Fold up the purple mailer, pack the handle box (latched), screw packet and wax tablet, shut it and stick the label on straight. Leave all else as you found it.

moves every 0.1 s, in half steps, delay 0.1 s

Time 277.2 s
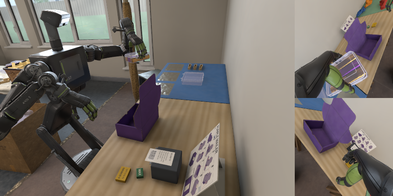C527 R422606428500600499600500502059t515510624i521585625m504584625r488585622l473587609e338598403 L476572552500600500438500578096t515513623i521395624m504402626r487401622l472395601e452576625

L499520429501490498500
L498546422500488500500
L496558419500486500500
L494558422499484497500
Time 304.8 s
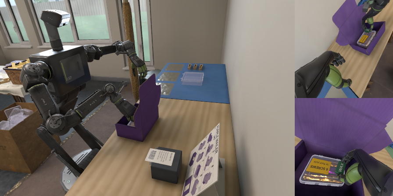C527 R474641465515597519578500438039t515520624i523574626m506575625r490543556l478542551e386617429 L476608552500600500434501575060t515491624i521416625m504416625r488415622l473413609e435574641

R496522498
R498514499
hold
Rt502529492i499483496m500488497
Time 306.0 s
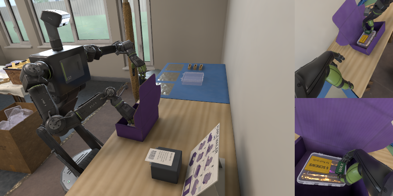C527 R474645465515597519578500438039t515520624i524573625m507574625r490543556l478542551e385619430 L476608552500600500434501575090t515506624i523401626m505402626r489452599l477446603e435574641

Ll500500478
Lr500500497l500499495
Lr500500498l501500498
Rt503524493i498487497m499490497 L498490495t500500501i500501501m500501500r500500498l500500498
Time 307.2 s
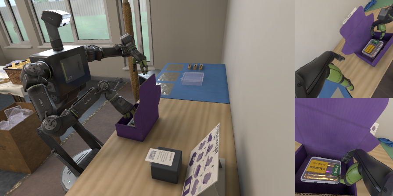C527 R468631462521595524577499436048t515515624i524578625m507579625r490542556l478542551e381616424 L481594536503600497427504569089t515504625i523403627m506399625r490460566l478461560e452578623

R440456439523508478500r500499503l500500504 L510472436498490495500t500499499m500505500
R454458433523508478500t500503500i499499500m499500500r500499505l500499505 L510472434497488497500t500497499i500505498m500505500
R473458426525508479500t501508499i499496500m500497499r500499504l501499504 L510472434495488496500t500495500m500505500
R491460419525508479500t500502500i500499500m500499500r500500504l501499503 L508476435496490494500t500495500i500505500m500505500
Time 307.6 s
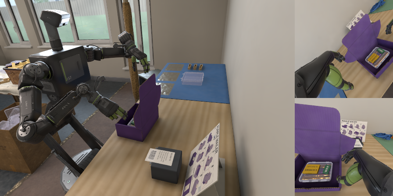C527 R456621450537585538573498432050t515514624i524579625m506579625r490540562l478540557e360615414 L484587522507600496422508562082t515503624i524407625m506405625r490460566l478461560e462577607

R507462417523508478500t501509499i500495500m500494500r500501500l501500500 L508476435498490495500t500494500m500505500
R517466420522508477500t500499500i500499500m500500501r500500501l500500501 L506476434497490497500t500490501i500506501m500504500r500500499l501500499
R527468422522508477500t500507499i500496499m500497499r500500499l500500499 L506478434495490496500t500499500i500502500m500501500l501500500
R537470433521508479500t499498501i500499500m500499500r500500501l500500501 L506478434496490494500t500496500i500505500m500505500r500500501
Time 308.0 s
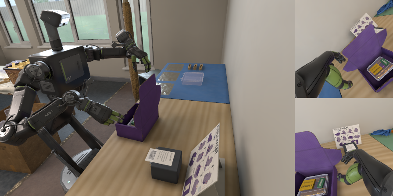C527 R458613432553569549569499427039t516521624i524575625m506575625r490541565l479539559e347611409 L486582507510599494418511556068t515495624i524412625m506411625r490460566l478461560e467574591

R555476461516506483500 L506478434496490494500m500505500r500500501
R560484488511504490500 L505478436496490494500i500505500m500505500
R538492500t500499500 L505478436495490496500t500496500i500504500m500505500
R510496502501502498500 L507480437497490497500t500496500i500505500m500505500
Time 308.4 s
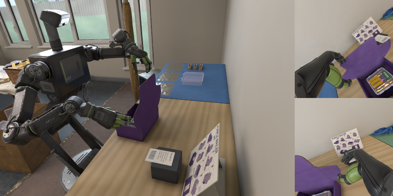C527 R469607423563555555566501425040t515520625i524574625m506574625r490540566l479539560e353613411 L488578492514599493414516549060t515491624i524417625m506416625r490460566l479461560e468570575

Re501504503 L508482435498490495500t500496500i500504500m500505500e492474435
L513486438496490494500t500496500i500505500m500505500
L528500449495492496500t500496500i500504500m500505500
R500498504 L536512464t500496500
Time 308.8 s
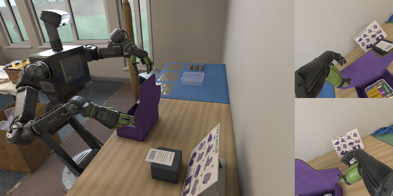C527 R471607422563554555565500424040t515520625i524574625m506574625r490540566l479539560e354613412 L490574477518598492411519542050t515487624i524423625m506422625r490460566l479461560e467565560

L523512484t500496500
Lt500496500i500502500m500502500r500500499
Lt500499500i500501500m501500500
L497496505t500499500m501500500
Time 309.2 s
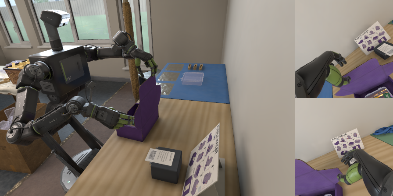C527 R471607423563554555565500424040t515520625i524574625m506574625r490540566l479539560e354613412 L495576471518598492411520540042t515482625i524426625m506426625r490460566l479461560e466565556

Lm500499500
Lt500499500
L500498504
L502498505
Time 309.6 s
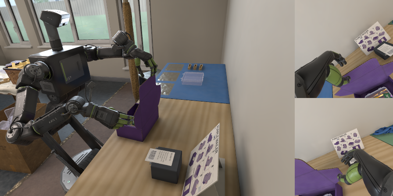C527 R471607423563554555565500424040t515520625i524574625m506574625r490540566l479539560e354613412 L495576472518598491411520540040t515481625i524426625m506425625r490460566l479461560e466565556

hold
hold
Rt500503500i500498500m500498500 L497512503t500498500i500502500m500502500
Rt500505500i500495500m500495500 L498526504t500494499i500503499m500503499l500500499
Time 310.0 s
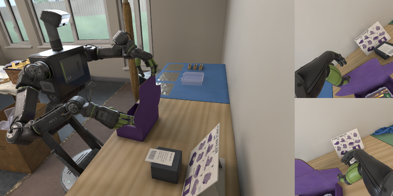C527 R471607423563554555565500424040t515520625i524574625m506574625r490540566l479539560e354613412 L496576472518598491411520540040t515481625i524426625m506425625r490460566l479461560e466565557

Rt500505500i500495500 L498532504t500495500i500504500m500505500l500499500
Rt500505500i500495500m500495500 L498530504t501491498i500504499m500504499r500500499l500500499
Rt500504500i500495500m500495500 L497530505t500497500i500503500m500503500r500500501l500500501
Rt501508498i500496499m500496499r500500499l500500499 L497528505500498500500t500492498i500503499m500504499r500500499l500500499
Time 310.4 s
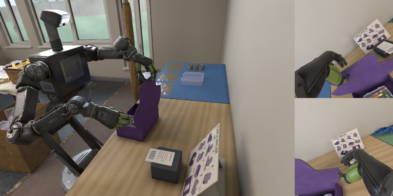C527 R471607423563554555565500424028t515525625i524568625m506569625r490540566l479539560e354613412 L495584472518598491411520540028t516473624i524431625m506430625r490460565l479461559e466570558

Rt500502500i500498500m500498500r499500500 L498518504t501482495i499509498m500509497r500500498l500500498
Rt501510498i499495499m500496499r500500499 Lt500498500i500501500m500502500r500499500l501500500
Rt499497501i500501501m500501501r500500501 Lt501491498i499505500m500505499r500500499l501500499
Rt499498500i500501500m500500501 Lt499506503i500497502m500498502r500500501l500500501
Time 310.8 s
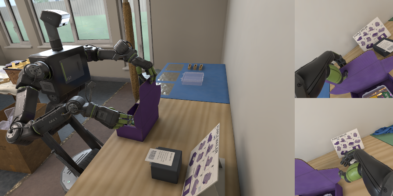C527 R471607423563554555565500424016t516533623i523563625m506564625r490540565l479539559e354613412 L495587472518598492410520539013t516464622i523436624m506436623r490459565l479461558e466572558

Rt499495501 Lt501493498i500504499m500504499r500500499l500500499
Lt499504503i501501501m500501502r500500502l500500501
Lt499501502i501503501m500502501
Lm500502501
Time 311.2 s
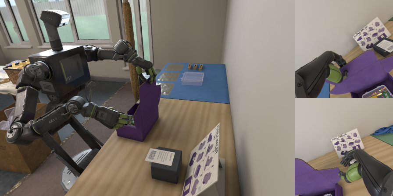C527 R471607423563554555565500424022t515528624i523565625m506565626r490540566l479539559e354613412 L495587472518598492410520539010t516463623i524438625m506438625r490460565l479461559e466572558

Lt500497500i500505500m500504500
Lt500495500i500506500m500504500
Li500506500m500504500
Lt500496500i500506500m500505500
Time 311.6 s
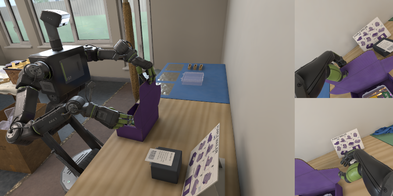C527 R471607423563554555565500424022t515528624i523565625m506565626r490540566l479539559e354613412 L495587472518598492410520539004t515462624i524443626m506442625r490460566l479461559e466572558

Lt500496500i500506499
Lt500501500i499501499m500505500
Lt501488496i498506498m500504498r500500499
Lt503475489i496512495m499509495r500500497l500500498
Lt505464481i496518492m498514491l501500497
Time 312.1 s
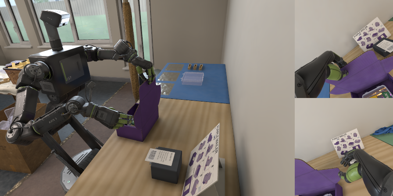C527 R471607423563554555565500424022t515528624i523565625m506565626r490540566l479539559e354613412 L495587472518598492410520539000t515461625i524446626m507446626r490460566l479461559e466572558

L497498505499500497500r500500497
L490500508494500484500i498519491m498515491r500500497l501499497
L479502512488500473500t505466482r500500497e505514531
Re500494496 L473504516486500467500t505467482r500500497l500500498
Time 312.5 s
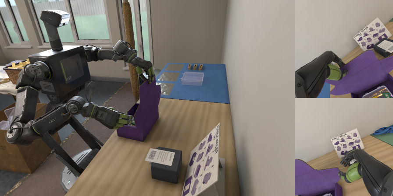C527 R471607423563554555565500424022t515528624i523565625m506565626r490540566l479539559e354613412 L495587472523597490411525539000t515458624i519447625m507446625r490460562l479460556e466573560

L473508516485500466500i498518492r500500497l500500498
L472514513485500466500
L472520513486500467500t504467483r500499497l500499498
L473528516486500467500
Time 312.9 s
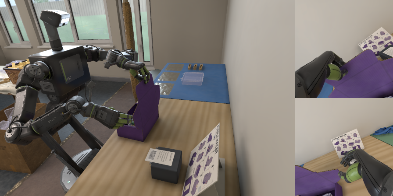C527 R471607423564554555565500424022t515528624i523565625m506565626r490540566l479539559e354612411 L489588475546586479421551535000t514458624i521446626m501446625r490460559l479460553e467578566

L475536515485498466500t504469484i499520491m504516491l500499498
L481544513486498467500
L484554510488500468500t505469483m503516491r499499499l500499499e491540509
L486562507488500468500e489544506
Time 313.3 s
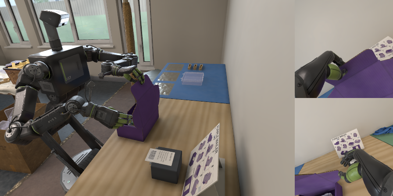C527 R470607423563554555565500424022t515528624i523565625m506565626r490540566l479539559e354612411 L484591477567568470438573527000t515456623i521445626m506444625r490459557l478459551e466585570

L491564505487498470500e487546500
L497560505487498470500i498520491r500498499
L500560504488500468500
L506564501490500473500
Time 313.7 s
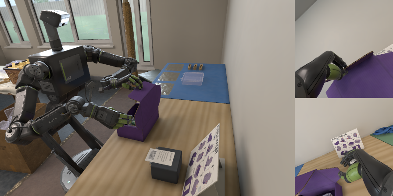C527 R471607423563554555565500424022t515528624i523565625m506565626r490540566l479539559e354613411 L482600478582545463459589517000t515458624i521445626m502444625r490458556l478458551e464594570

L512562499491500481500
L512548499497500492500
hold
hold
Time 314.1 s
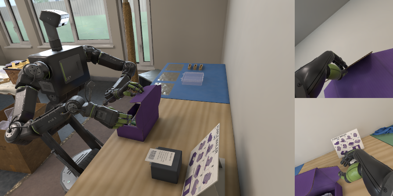C527 R470607423564554555565500424022t515528624i523565625m506565626r490540566l479539559e354613411 L483606477589523460479597509001t515457624i521442627m502440626r490457556l478458551e461600569

hold
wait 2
R505500503
hold
hold
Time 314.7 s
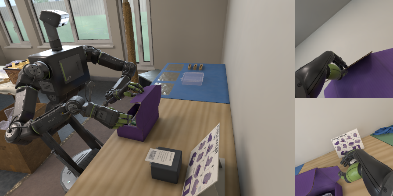C527 R471607423564554555565500424022t515528624i523565625m506565626r490540566l479539559e354613411 L483606477589522460480597509001t515457624i521442627m502440626r490457556l478458551e461600569

hold
L504520502t502483493i500513496m502512496
L505516503t500499500i500501500m500501500
L505512503t500502500i499498500m499498500e504494502
L504504502t500504499i499497499m499496499
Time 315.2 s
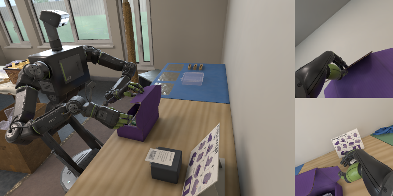C527 R471607423563554555565500424022t515528624i523565625m506565626r490540566l479539559e354613411 L483607477589524460478597510004t515458624i521440628m502439626r490457556l478458551e461600569

L501494503t500512500i499492499m500491499r500501502l500501501
L498488504t500516500i501490498m502488499r500504504l501503503
L493484506t500512501i502492498m504488499r500501505l500501504
L484482510i502497497m504492499r500501503l500501503
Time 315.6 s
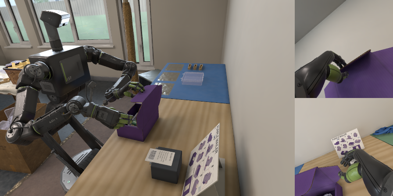C527 R471607423563554555565500424022t515528624i523565625m506565626r490540566l479539559e354613411 L483606477588527461475596511024t515469624i520430627m501429626r490458557l478459552e462599569

R499498502 L466478526i502502497m504499499r500499505l500501506
L450478541t500498500i503498499m502505500r500501506l501501505
L451486544i502497501m501511501e490522526
L462492540499500502500t500499500i500497502m500508501e484534530
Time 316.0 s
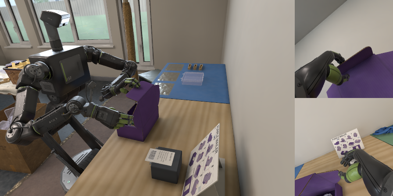C527 R471607423563554555565500424022t515528624i523565625m506565626r490540566l479539559e354613411 L477602482588528461474596511034t515474624i523426624m506424625r490459564l478461558e462599572

L476496542495502511500t501492498i499503501m500500499r500500499e482536540
L488498545491504520500t502481494i499510499m500503497r500500497l500500498e482530549
L505498546486506526500t503474490i499514497m499508495l501500497
L521498545484506530500t502478491i499513497m499511496r500500497
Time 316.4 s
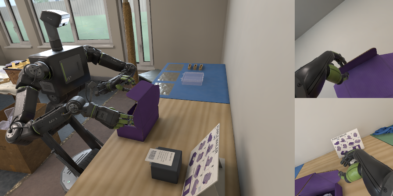C527 R471607423563554555565500424022t515528624i523565625m506565626r490540566l479539559e354613411 L471601491584534458467594509022t516465623i523427625m506429624r490460565l479461559e458606581

L531500543486506531500i499510498m500508498r500500497l501499497
L534500540487506529500t497523509i501498503m501498504r500500503l500500503
L535500538484506530500r500499503l500500503
L535502538484506530500t498522507m500496503e493470563
